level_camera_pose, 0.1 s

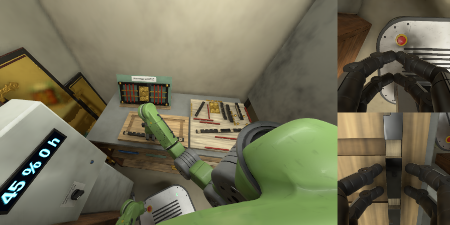R -107 686 367, 0 100 0, -11 0 -99, 31, tips 19 -23 146, 18 24 146, -18 23 146, -18 -23 146. L -193 1002 -19, 0 100 0, 92 0 38, 0, tips 18 9 146, 18 -4 146, -18 -6 146, -18 7 146. Base. Head -22 50. Camera 1494, 0 77 64, 100 0 0
R473671342500600500489500401031t500500500i500500500m500500500r500500500 L452750245500600500592500538000t500500500i500500500m500500500r500500500 B500500500 E500500

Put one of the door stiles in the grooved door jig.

R473668342500600500488500401031m500501500r500500501 Lt500497499i500504499m500504499r500497498
